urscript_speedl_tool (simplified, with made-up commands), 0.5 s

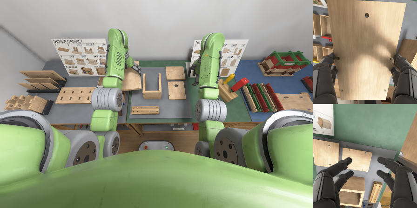R 251 563 443, 0 100 -1, 21 0 -98, 60, tips 19 -38 147, 18 38 146, -18 38 146, -18 -38 146. L -186 577 497, 0 100 1, 99 0 16, 126, tips 19 75 146, 18 -74 146, -18 -75 145, -18 75 146. Base. Head 0 65. Camera 788, 0 91 42, 100 0 0

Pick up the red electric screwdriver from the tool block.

right: speedl(in_tool([0.214, 0.051, -0.037, 0.01, -0.01, 0.85]), a=5)
right: rq_move(134)
right: set_thumb([0.000, 0.000, 0.000])
right: set_index([0.000, 0.000, 0.000])
right: set_middle([0.000, 0.000, 0.000])
right: set_ring([0.000, 0.000, 0.000])
left: speedl(in_tool([0.008, 0.225, 0.038, -0.01, 0.01, 0.21]), a=5)
left: rq_move(17)
left: set_thumb([0.000, 0.000, 0.000])
left: set_index([0.000, 0.000, 0.000])
left: set_middle([0.000, 0.000, 0.000])
left: set_ring([0.000, 0.000, 0.000])
set_base([0.000, 0.000, 0.000])
set_head([0.00, 0.00])
